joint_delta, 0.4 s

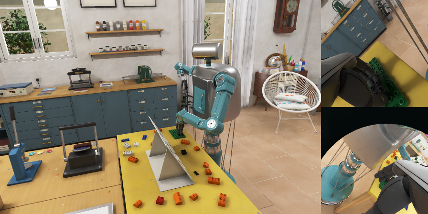R joints -54 40 88 136 128 -115 -74, 102 -398 290, 1 0 -100, 0 100 0, 96, tips 15 -12 123, 21 106 124, 4 106 125. L joints 35 30 -68 111 54 -60 -27, 297 7 27, 0 -1 -100, 4 100 -1, 26, tips 15 -25 124, 21 -66 125, 5 -66 125. Torso joints 339. Base. Camera 795 1385 756, -23 -92 -33, -96 26 -5

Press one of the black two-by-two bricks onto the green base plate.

R500500501500501500500500t500500500i500500500 L500501500501502500500507t500504500i500496500m500497500 B500500500
